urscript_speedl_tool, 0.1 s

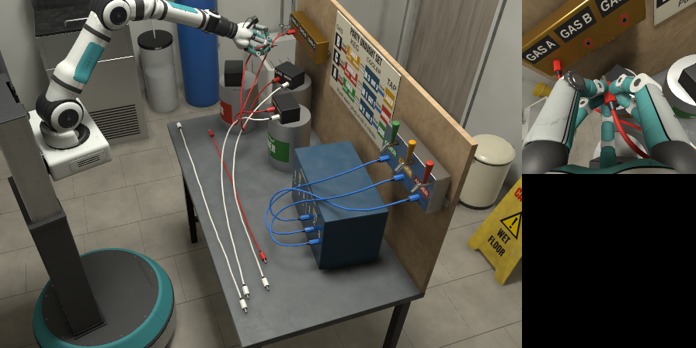R 31 1033 1849, 85 49 19, -43 86 -28, 14, tips 0 -15 143, 12 -4 142, 10 10 142, -11 11 142, -13 -4 141. Base. Camera 1452, 0 68 74, 100 0 0

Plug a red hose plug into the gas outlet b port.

speedl(in_tool([-0.031, -0.067, 0.191, 0.21, 0.00, -0.06]), a=5)
rq_move(236)
set_thumb([0.000, 0.000, 0.000])
set_index([0.000, 0.000, 0.000])
set_middle([0.000, 0.000, 0.000])
set_ring([0.000, 0.000, 0.000])
set_little([0.000, 0.000, 0.000])
set_base([0.000, 0.000, 0.00])
